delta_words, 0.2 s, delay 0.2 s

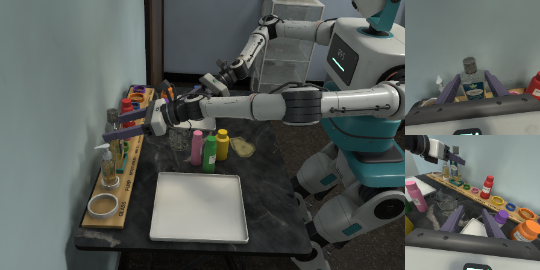R -28 626 1071, -77 45 -44, -50 0 87, 58. L -228 563 827, -94 34 0, 0 0 100, 73. Base. Camera 710, 4 56 82, 100 -7 0

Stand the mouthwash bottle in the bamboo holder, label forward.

R right 42 near 17 ccw 4 L right 1 down 13 near 1 close 9 B500500500
